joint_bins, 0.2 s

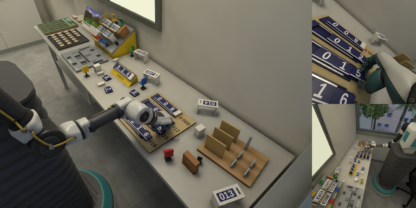R joints 8 11 77 5 -44 9, 499 -329 34, 7 -1 -100, 99 -15 7, 24, tips 13 25 124, 23 63 124, 6 66 125, -10 43 57, -22 41 51. Torso joints 458. Base. Camera 51 -752 754, 52 53 -68, 70 -71 -1

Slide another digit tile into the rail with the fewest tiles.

128 126 128 125 128 129 26 128 128 128 128 129 129 128 128 128 128 128 128 128 129 127 128 128 128 128
